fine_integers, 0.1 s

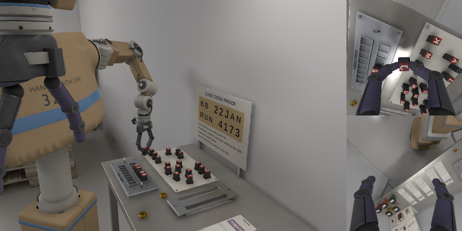R 338 -371 481, 0 0 -100, 0 100 0, 126, tips 0 -74 146, 0 74 147. L 126 472 87, 0 1 -100, 39 92 1, 16, tips 0 16 145, 0 -17 146. Base. Camera 580 -618 630, -26 92 -30, 96 28 0
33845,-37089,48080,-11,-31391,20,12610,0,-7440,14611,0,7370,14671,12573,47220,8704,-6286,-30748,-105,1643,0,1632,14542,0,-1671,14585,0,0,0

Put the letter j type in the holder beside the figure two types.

33819,-37104,48088,-10,-31385,1,12610,0,-7436,14613,0,7360,14675,11391,42148,8579,-10641,-29553,35,145,0,381,14052,0,215,13801,4,-3,1
